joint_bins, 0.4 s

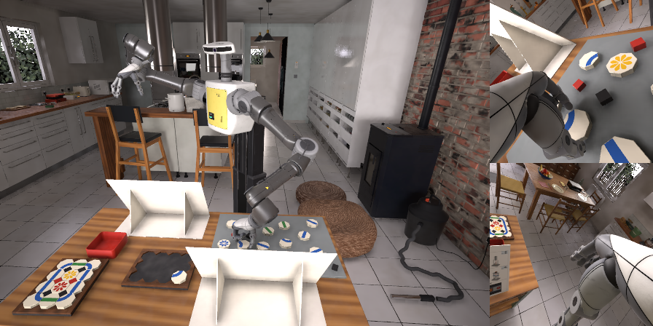R joints 94 59 -48 107 -102 102 -115, 550 -119 1444, 0 0 -100, 100 0 0, 104, tips 9 -10 133, 25 112 135, 7 113 135, -11 113 131. L joints -15 63 -2 91 103 -68 -88, 345 562 882, 1 -2 -100, -31 95 -2, 37, tips 13 -14 134, 16 -87 136, 7 -47 80, -11 -43 71. Torso joints 915. Base. Camera 893 1291 1609, -56 -74 -37, -80 60 1

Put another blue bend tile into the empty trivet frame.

128 128 128 128 128 128 128 255 128 128 128 128 128 128 128 128 128 128 128 128 129 127 127 126 128 128 127 85 129 126 128 128 131 128 128 128 128 128 128 128 128 128 128 128
